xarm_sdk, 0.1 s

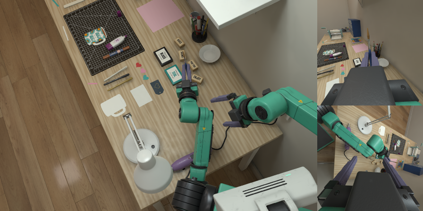R 369 178 423, 15 55 -82, 56 64 53, 80. L 588 363 276, 93 31 -19, 34 -93 12, 8. Camera -66 151 1423, 36 21 -91, 31 -95 -10
right.set_servo_cartesian([369.3, 178.2, 422.8, 147.4, -12.3, 146.3])
right.set_gripper_position(850)
left.set_servo_cartesian([588.0, 363.3, 275.5, 148.6, -77.1, 50.7])
left.set_gripper_position(82)

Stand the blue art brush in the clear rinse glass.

right.set_servo_cartesian([369.5, 177.9, 422.8, 147.4, -12.3, 146.3])
left.set_servo_cartesian([594.8, 347.4, 274.7, 170.5, -82.6, 25.8])
left.set_gripper_position(0)
